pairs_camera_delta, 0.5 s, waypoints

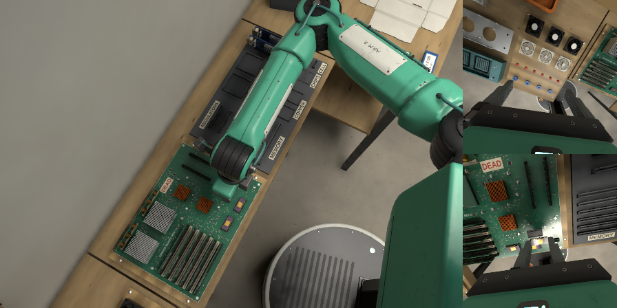R 3 81 952, 0 35 94, 48 -82 30, 35. L -170 449 642, 1 35 94, 27 -90 33, 110. Base. Camera 981, 0 -35 -94

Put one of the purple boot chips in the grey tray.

R: position x=+88 y=-177 z=+44 rotation rx=+0.0 ry=+0.2 rz=-0.1 grip=-35 | L: position x=+1 y=-1 z=+0 rotation rx=+0.0 ry=-0.1 rz=+0.0 | base forward=+0 left=+0 turn_left=+0.0
